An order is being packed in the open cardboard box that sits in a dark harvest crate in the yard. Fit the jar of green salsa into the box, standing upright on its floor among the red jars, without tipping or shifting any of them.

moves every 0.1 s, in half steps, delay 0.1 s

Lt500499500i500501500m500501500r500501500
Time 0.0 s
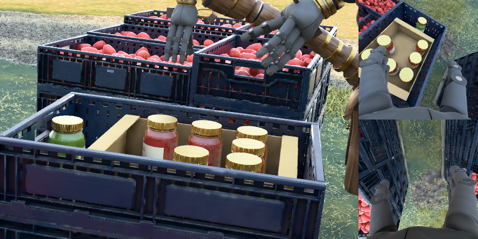C516 R506574692500600500468500405126t500425645i523574647m500574647r477574647e586545696 L542546562422562495480482596126t500576645i523426647m500426647r477426647e637550507

L488504499500502500500t500491500i500509500m500509500r500509500
L467510497498506499500t500488500i500512500m500512500r500512500
L444518494496508499500t500489500i500511500m500511500r500511500
L426522490496510499500t500491500i500511500m500511500r500511500
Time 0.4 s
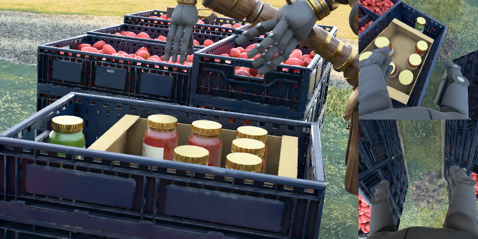C516 R506574692500600500468500405126t500425645i523574647m500574647r477574647e586545696 L535548562422562497484484597110t500565645i523437647m500437647r477437647e628554506

L413522491496514499500t500493500i500504500m500504500r500504500
L405522489496514499500t500494500i500504500m500504500r500504500
L400522488494514501500t500499500i500501500m500501500r500501500
L400520488494514501500t500491502i500508501m500508501r500508501
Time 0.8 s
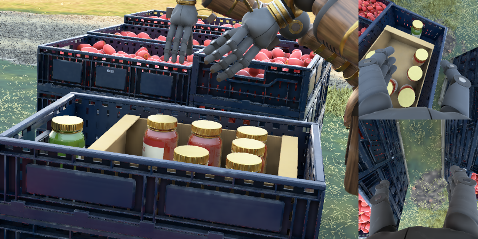C516 R505574692500600500469500405126t500425645i523574647m500574647r477574647e586545696 L517553560423563503493487599098t500559646i523443647m500443647r477443647e617557505

L400520488494514501500t500499499i500503500m500503500r500503500
L399520490494516501500i500500499m500500499r500500499
L399520490494516501500t500489500i500505500m500505500r500505500
L399522490494516501500t500500499i500499499m500499499r500499499
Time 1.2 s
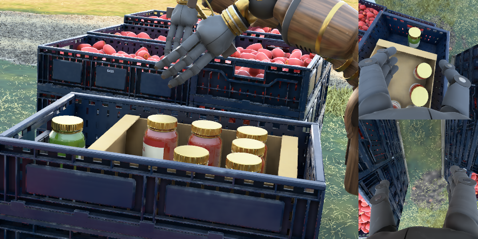C516 R506574692500600500469500405126t500425645i523574647m500574647r477574647e586545696 L495558557424564509505491599092t500556645i523446647m500446647r477446647e612546511

L401526491496516499500i500499500m500499500r500499500
L401530491494516501500
L404534493494516501500
L412538495494516501500
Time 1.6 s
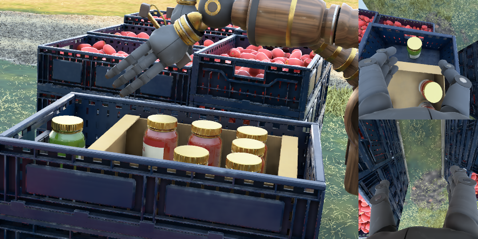C516 R506574692500600500469500405126t500425645i523574647m500574647r477574647e586545696 L470567554427566517518496598092t500556645i523446647m500446647r477446647e596531527

L426540498494516501500
L439540500494514501500
R503498500 L453536501496510502500
L468530503497508500500
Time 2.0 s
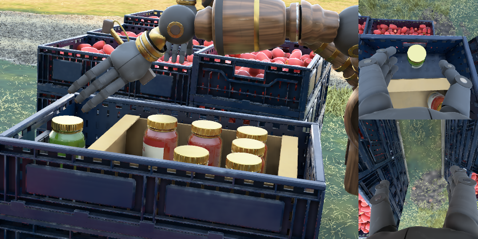C516 R505574692500600500469500405126t500425645i523574647m500574647r477574647e586545696 L456576554429567521529499596092t500556645i523446647m500446647r477446647e583531536

L480520502498506499500
L492510501
hold
L500498500
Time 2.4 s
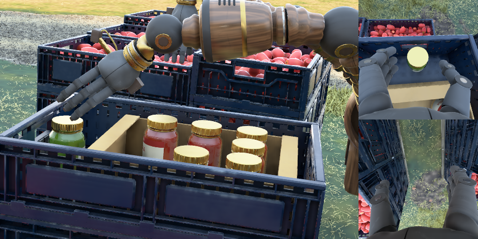C516 R506574692500600500469500405126t500425645i523574647m500574647r477574647e586545696 L453579554430568523531500595092t500556645i523446647m500446647r477446647e579532538

hold
hold
L500502500
L495516503
L486532505
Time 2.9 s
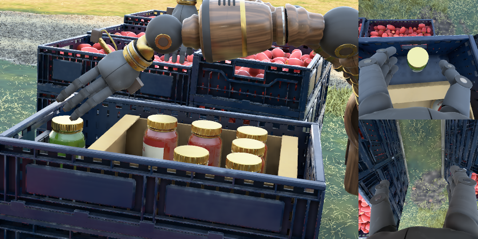C516 R506574692500600500469500405126t500425645i523574647m500574647r477574647e586545696 L453579554430568523531500595092t500556645i523446647m500446647r477446647e579532538

L481544505
L481548505
L482544504
L485536503t500499500
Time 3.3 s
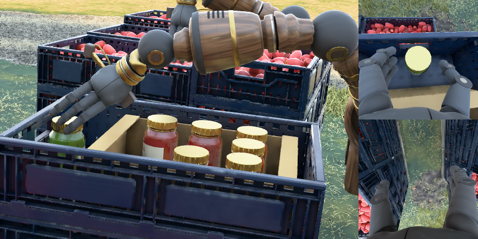C516 R506574692500600500469500405126t500425645i523574647m500574647r477574647e586545696 L449588555430568523531500595092t500556645i523446647m500446647r477446647e574534540

L489528504t500495500i500502500m500502500r500502500
L492520504t500498500
L496510502t500496500
Lt500492500i500504500m500504500r500504500
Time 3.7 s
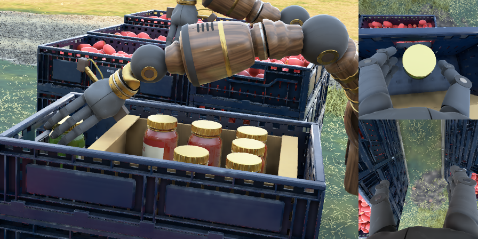C516 R506574692500600500469500405126t500425645i523574647m500574647r477574647e586545696 L446595556430568523531500595089t500554645i523447647m500447647r477447647e571537542

Lt500501500i500501500m500501500r500501500
Lt500499500i500503500m500503500r500503500
Lt500493500i500511500m500511500r500511500
Lt500490500i500512500m500512500r500512500
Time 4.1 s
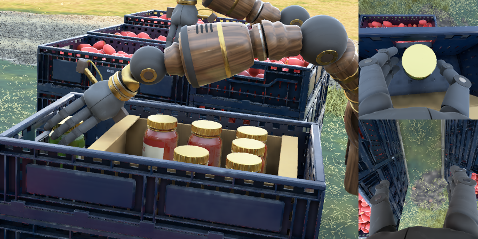C516 R506574692500600500469500405126t500425645i523574647m500574647r477574647e586545696 L446596556430568523531500595084t500551645i523450647m500450647r477450647e570537542

Li500512500m500512500r500512500
Lt500493500i500512500m500512500r500512500
Lt500495500i500512500m500512500r500500499
Lt500503500i500502500m500503500r500503500
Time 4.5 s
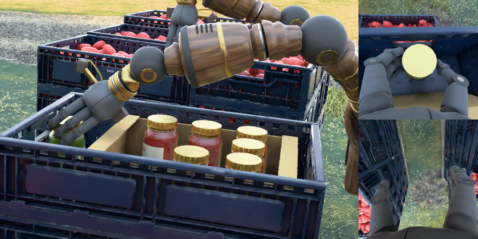C516 R506574692500600500469500405126t500425645i523574647m500574647r477574647e586545696 L446596556430568523531500595062t500543645i523463647m500462647r477460647e570537542

Lt500490499i500504499m500505499r500508499
Lt500477496i500510498m500512498r500515498
Lt500467492i500516496m500517496r500519497
hold
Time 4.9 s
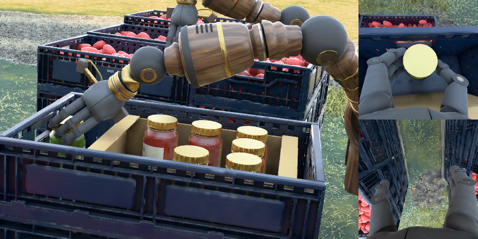C516 R506574692500600500469500405126t500425645i523574647m500574647r477574647e586545696 L446596556430568523531500595058t500542645i523468646m500465647r477463646e570537542

Lt500467491i500517496m500520496r500521496
hold
hold
L502482497i500517496
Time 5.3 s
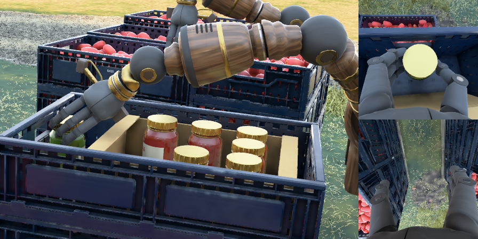C516 R506574692500600500468500405126t500425645i523574647m500574647r477574647e586545696 L446596556430568523531500595057t500541645i523468646m500466647r477463647e570537542

L505462494
L511436486500500503500
L521416483
L517402488
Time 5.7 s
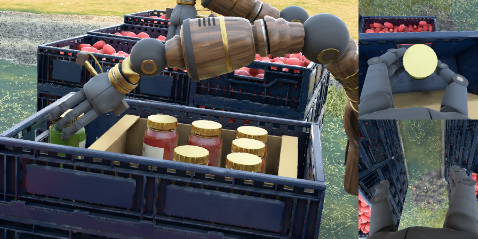C516 R505575692500600500469500405126t500425645i523574647m500574647r477574647e586545696 L447590555430568523531500595057t500541645i523468646m500466647r477463647e573535542

L509396495500498500500
L514404498500486500500
L529416495499474502500
L543432490499470502500
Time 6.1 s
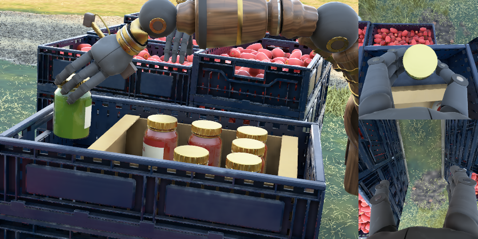C516 R505574692500600500468500405126t500425645i523574647m500574647r477574647e586545696 L450569553429568520527500596057t500541645i523468646m500466647r477463647e577529544

L550450485502468501500
L552466482502468501500
L554474483500468500500
L558478484500466500500
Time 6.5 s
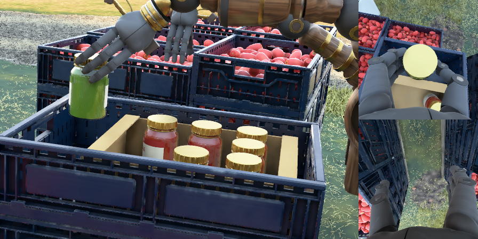C516 R506574692500600500469500405126t500425645i523574647m500574647r477574647e586545696 L459558549426567502503500600057t500541645i523468646m500466647r477463647e588523541

L560482486500466500500
L560486486500466500500
L557492486500464500500
L555496488501464498500
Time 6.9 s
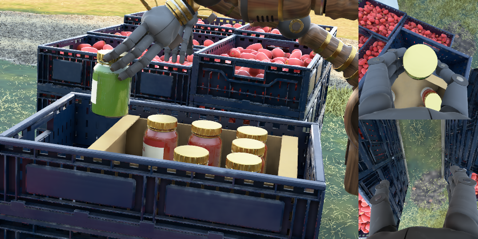C516 R506574692500600500469500405126t500425645i523574647m500574647r477574647e586545696 L472555545428567483477500597057t500541645i523468646m500466647r477463647e598520537

L553498488501466498500
L550500488498466499500
L547502489498466499500
L540506491500470500500
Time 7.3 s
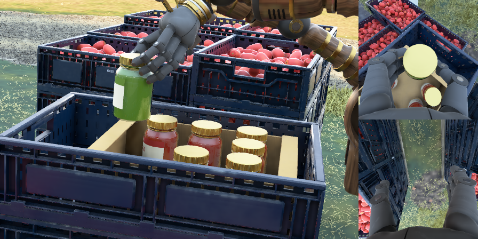C516 R506574692500600500469500405126t500425645i523574647m500574647r477574647e586545696 L483556542435567465452500588057t500541645i523468646m500466647r477463647e603518537

L531508493500476500500
L521506496500480500500
L513504500500484500500
L507502501
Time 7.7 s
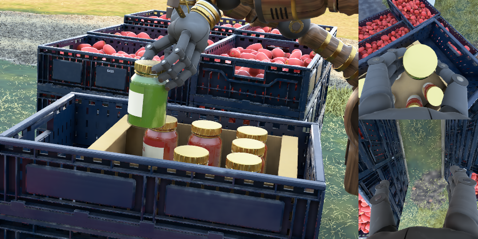C516 R506574692500600500469500405126t500425645i523574647m500574647r477574647e586545696 L490558540443567453436500577057t500541645i523468646m500466647r477463647e604517538

hold
hold
L504494501
R504496501
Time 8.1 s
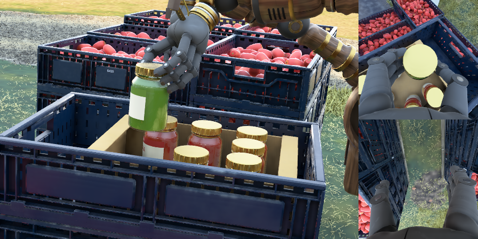C516 R505575692500600500469500405126t500425645i523574647m500574647r477574647e587544696 L491559539445568451433500575057t500541645i523468646m500466647r477463647e604516539

L503494502
L499496504
hold
hold
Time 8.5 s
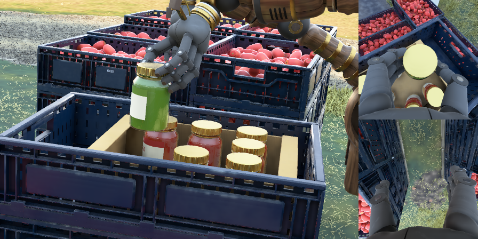C516 R505574692500600500468500405126t500425645i523574647m500574647r477574647e586545696 L491559540445568451434500575057t500541645i523468646m500466647r477463647e604516539

hold
L506512502501500498500
L507532501500500497500
L506546499499500494500
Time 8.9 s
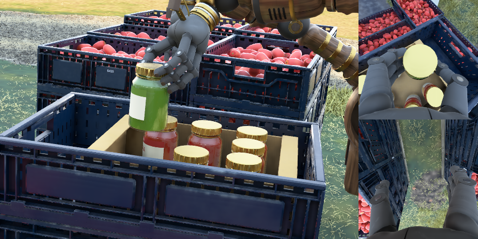C516 R506574692500600500468500405126t500425645i523574647m500574647r477574647e586545696 L491561540445568451434500575057t500541645i523468646m500466647r477463647e603517539

L504552501501500493500
L505558504
L505562504
L504560501
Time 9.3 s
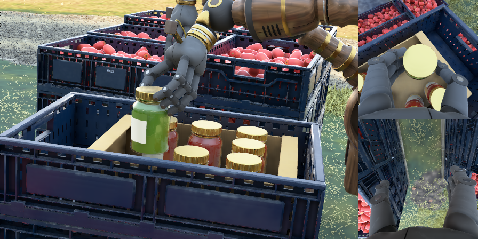C516 R505574692500600500469500405126t500425645i523574647m500574647r477574647e586545696 L491573540448570451434503575057t500541645i523468646m500466647r477463647e600521535

L503554500
L502548501
L503540502
L503532502
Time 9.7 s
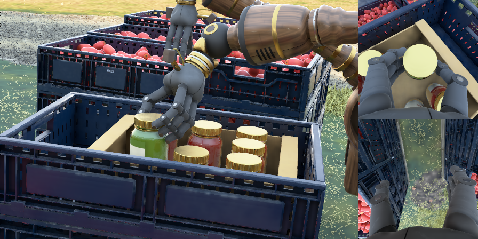C516 R505574692500600500469500405126t500425645i523574647m500574647r477574647e586545696 L491588540448570451434503575057t500541645i523468646m500466647r477463647e595529529

L504524501
L504516501
R500500500 L503510500
L503502500
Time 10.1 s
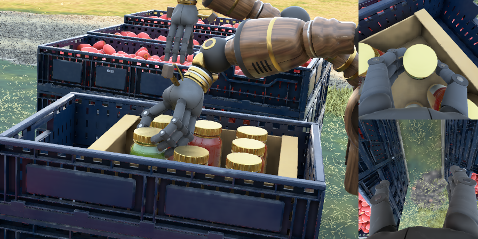C516 R506574692500600500468500405126t500425645i523574647m500574647r477574647e586546696 L491594540448570451434503575057t500541645i523468646m500466647r477463647e594532527

hold
hold
hold
L502496501500500500500
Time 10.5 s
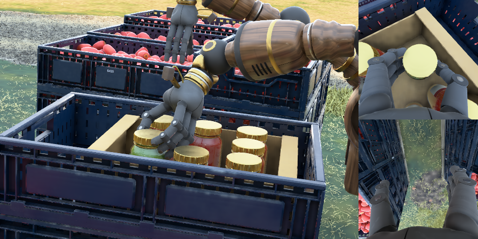C516 R506574692500600500469500405126t500425645i523574647m500574647r477574647e586546696 L491594540448570451434502575057t500541645i523468646m500466647r477463647e594532526

L500496503
R502498501
L502496501
L502496501
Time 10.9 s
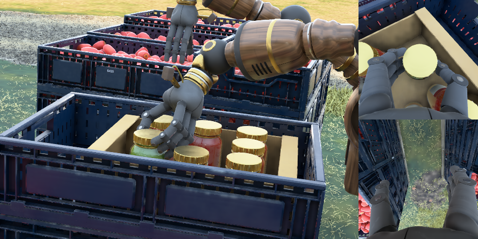C516 R506574692500600500469500405126t500425645i523574647m500574647r477574647e586545696 L491594540448570452434502575057t500541645i523468646m500466647r477463647e594532527

hold
hold
hold
Lt500469492i500516497
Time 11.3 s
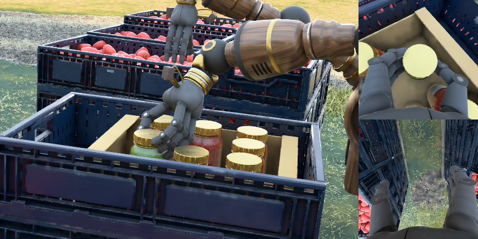C516 R506574692500600500469500405126t500425645i523574647m500574647r477574647e586545696 L491594540448570452434502575057t500541645i523468646m500466647r477463647e594532527

L502498501t500485498i500508499m500509499r500510499
Lt500501500i500499500m500500501r500499500
L502498501t500502500i500499500m500499500r500499500
Lt500503500i500498500m500497500r500497500
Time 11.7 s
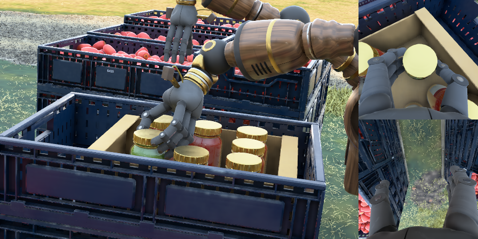C516 R506574692500600500469500405126t500425645i523574647m500574647r477574647e586545696 L492594540448570451434502575060t500543645i523467647m500465647r477462647e594532527

L499500502t500503500i500497500m500496500r500496500
R499500502 Lt500507500i500487500m500489500r500492500
Lt500510500i500484500m500487499r500490500
R503498500 Lt500506500
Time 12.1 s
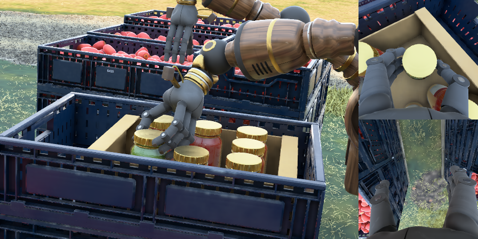C516 R506574692500600500468500405126t500425645i523574647m500574647r477574647e586545696 L491594540448570451434502575067t500546645i523463647m500461647r477458647e594532527

hold
hold
R500500497 Lm500499500
hold
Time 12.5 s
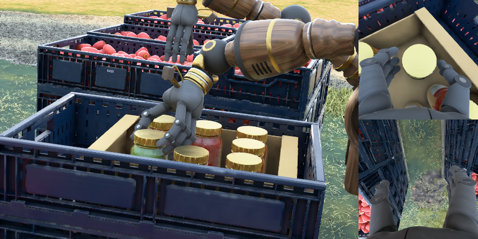C516 R506574692500600500468500405126t500425645i523574647m500574647r477574647e586545696 L491594540448570452434502575083t500552645i523450647m500451646r477451647e594532527

R501498498 L501492498
L500480500498500499500
L503462502
L506446505r500499500
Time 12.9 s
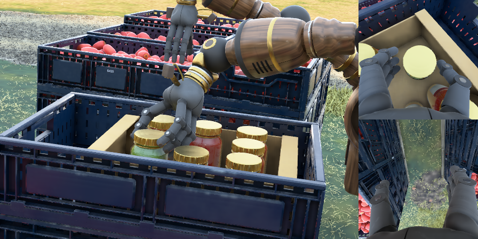C516 R506574692500600500469500405126t500425645i523574647m500574647r477574647e586545696 L491591540448570451434503575083t500551645i523450647m500450646r477451647e595529529

L511430509t500509500i500491500m500491500r500490500
L515416514t500511500i500489500m500489500r500489500
L518414516m500491500
R502498501 L520420516
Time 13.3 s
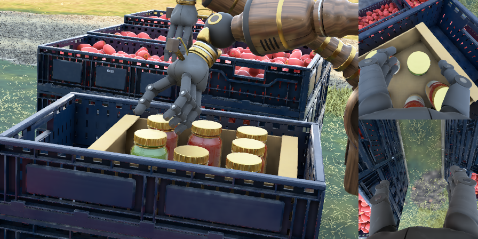C516 R505574692500600500468500405126t500425645i523574647m500574647r477574647e586545696 L493578542448570451434503575095t500557645i523444647m500444647r477444647e600522533

L517434514
L513450510
R498502499 L509468505
hold
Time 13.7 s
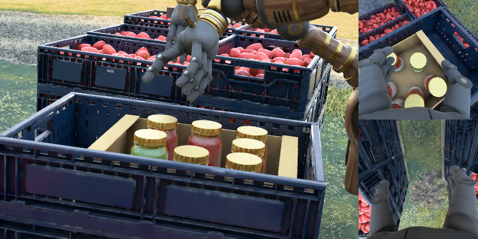C516 R505574692500600500469500405126t500425645i523574647m500574647r477574647e586547696 L497562545448570451434503575104t500562645i523439647m500440647r477440647e607514541

L503496500
hold
hold
L499500502
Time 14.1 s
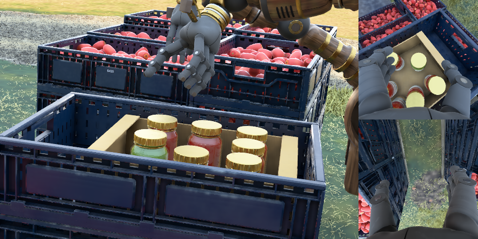C516 R506574692500600500469500405126t500425645i523574647m500574647r477574647e586546696 L498561545448570451434503575104t500562645i523439647m500440647r477440647e607514541

hold
hold
hold
hold
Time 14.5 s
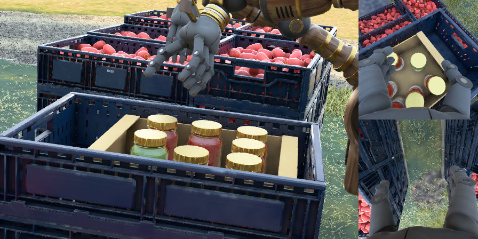C516 R506574692500600500469500405126t500425645i523574647m500574647r477574647e586545696 L498561545448570451434503575104t500562645i523439647m500440647r477440647e607514541

hold
hold
R504496498
hold
